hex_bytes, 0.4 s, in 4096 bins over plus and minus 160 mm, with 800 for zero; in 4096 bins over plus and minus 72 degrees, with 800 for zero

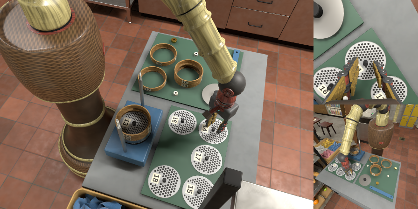R 233 905 483, 1 100 0, 63 0 -78, 36. Base. Camera 959, 0 84 54, 100 0 0

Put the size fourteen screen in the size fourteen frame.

7F77FB8B9800800800FFF800800800
